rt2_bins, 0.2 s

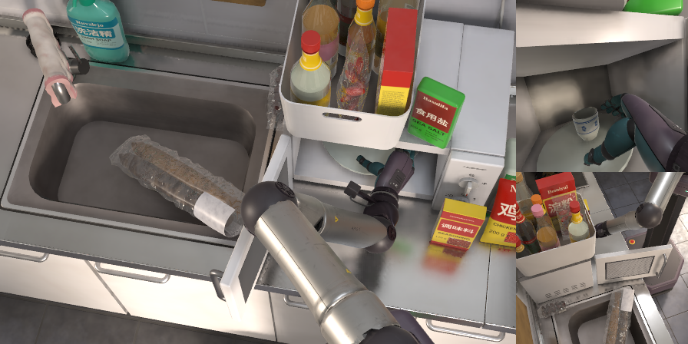R 502 -365 853, 82 -24 -52, 0 -91 42, 88, tips 15 -5 125, 21 98 126, 4 98 126, -12 99 122, -27 98 106. Camera -64 230 2476, 37 -19 -91, -56 -83 -6

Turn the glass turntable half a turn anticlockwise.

0 124 136 130 117 142 137 20 128 128 128 128 128 128 128 128 128 128 128 128 128 128 128
